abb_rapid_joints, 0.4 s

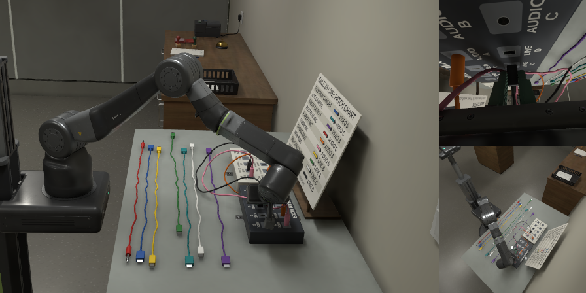R joints 26 64 48 44 94 -124, 634 -158 925, -1 77 -64, -100 -1 0, 15. Torso joints 475. Base. Camera 369 -1478 1664, 9 91 -39, 100 -8 6
MoveAbsJ [25.7,63.6,48.5,43.7,94.2,-123.8], vmax, fine, tool0;
g_MoveTo 14.8;
Set_torso [475.4];
Set_base [0.0,0.0,0.0];

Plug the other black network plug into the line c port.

MoveAbsJ [25.5,63.4,48.6,43.3,94.2,-123.4], vmax, fine, tool0;
g_MoveTo 26.8;
Set_base [-0.1,0.0,0.0];
